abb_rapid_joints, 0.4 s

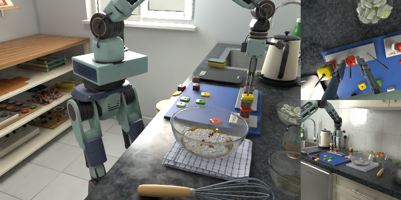R joints -17 46 24 78 -20 60 19, 532 307 80, 0 0 -100, 42 -91 0, 42. Torso joints 418. Base. Camera 966 -628 442, -67 62 -41, 68 73 0
MoveAbsJ [-16.6,46.3,24.3,78.2,-20.2,59.8,19.5], vmax, fine, tool0;
g_MoveTo 41.5;
Set_torso [418.4];
Set_base [0.0,0.0,0.0];

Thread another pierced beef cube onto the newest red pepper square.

MoveAbsJ [-16.2,45.1,24.4,80.2,-20.1,58.9,19.7], vmax, fine, tool0;
g_MoveTo 47.7;
